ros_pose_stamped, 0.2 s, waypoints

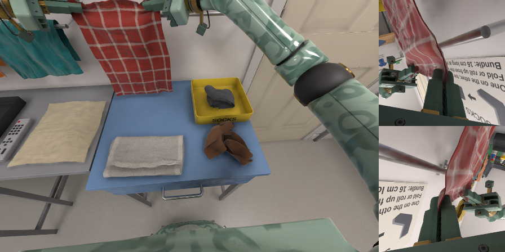R 673 60 1151, 45 87 -22, -81 29 -52, 2. L 677 252 1150, 46 -86 -22, 80 30 52, 2. Base. Head -5 55. Camera 172 -6 1281, 57 -5 -82, -9 -100 0
right_pose: {position: {x: 0.6731, y: 0.0603, z: 1.1507}, orientation: {x: -0.574, y: 0.529, z: 0.166, w: 0.603}}
right_gripper: {position: 0.0020}
left_pose: {position: {x: 0.6775, y: 0.2515, z: 1.1497}, orientation: {x: 0.570, y: 0.536, z: -0.159, w: 0.603}}
left_gripper: {position: 0.0019}
base: {forward: 0.0000, left: 0.0000, turn_left: 0.000}
head: {pan: -0.087, tilt: 0.961}

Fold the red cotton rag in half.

right_pose: {position: {x: 0.6782, y: 0.0752, z: 1.1510}, orientation: {x: -0.573, y: 0.531, z: 0.164, w: 0.603}}
right_gripper: {position: 0.0000}
left_pose: {position: {x: 0.6815, y: 0.2684, z: 1.1493}, orientation: {x: 0.569, y: 0.538, z: -0.158, w: 0.602}}
left_gripper: {position: 0.0000}
base: {forward: 0.0000, left: 0.0002, turn_left: 0.000}
